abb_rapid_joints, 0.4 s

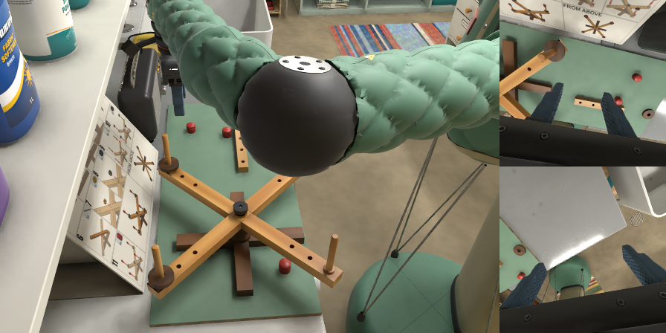R joints 110 59 -106 109 -80 88 -131, 733 -333 270, 0 0 -100, 0 -100 0, 110. L joints 108 50 -109 110 98 -81 76, 737 237 220, 0 1 -100, 31 -95 -1, 56. Torso joints 703. Camera 399 1017 769, 17 -73 -66, -97 -24 1
T_ROB_R: MoveAbsJ [109.6,58.6,-105.8,109.3,-80.5,87.6,-130.9], vmax, fine, tool0;
T_ROB_R: g_MoveTo 110.0;
T_ROB_L: MoveAbsJ [107.6,50.0,-108.9,110.4,98.1,-81.3,75.9], vmax, fine, tool0;
T_ROB_L: g_MoveTo 55.9;
Set_torso [703.5];

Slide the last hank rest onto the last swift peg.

T_ROB_R: MoveAbsJ [109.6,58.7,-105.8,109.5,-80.5,87.5,-130.8], vmax, fine, tool0;
T_ROB_L: MoveAbsJ [105.3,41.4,-108.9,111.1,97.0,-78.0,85.1], vmax, fine, tool0;
T_ROB_L: g_MoveTo 58.9;
Set_torso [704.5];
